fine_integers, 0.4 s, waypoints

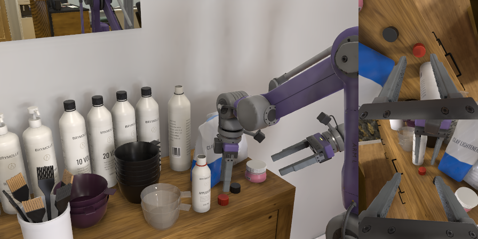R 289 68 136, 44 79 -42, 87 -49 0, 68. L 382 185 70, 3 6 -100, -86 50 0, 47. Camera -344 776 649, 79 -48 -38, -52 -85 -2
28882,6824,13636,-19620,-11468,-12482,6800,38202,18525,7002,-15372,26727,532,4661

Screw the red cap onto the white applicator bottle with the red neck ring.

28915,6800,13624,-19607,-11468,-12483,6800,38139,18770,5445,-18544,24678,687,4661
